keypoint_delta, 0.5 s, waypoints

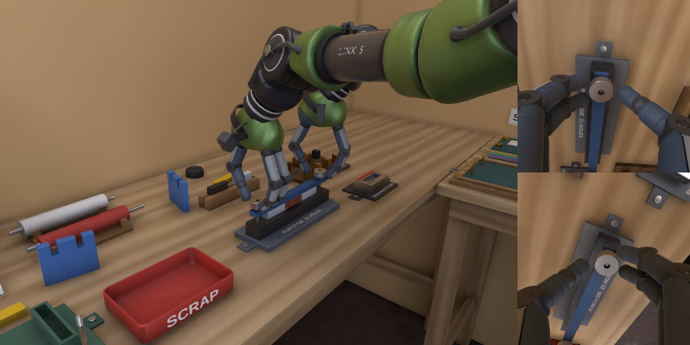R 119 286 739, 0 100 0, 97 0 -24, 30, tips 0 -24 145, 12 23 146, -12 23 147. L -3 285 603, 0 100 0, -76 0 66, 29, tips 0 24 145, 12 -22 146, -12 -23 146. Base. Camera 368, 0 37 93, 100 0 0

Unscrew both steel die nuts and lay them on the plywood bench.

R500500500513499493489499505t500507500i500494500m500492500 L500500500508500489495500510t500494500i500506500m500507500 B500500500
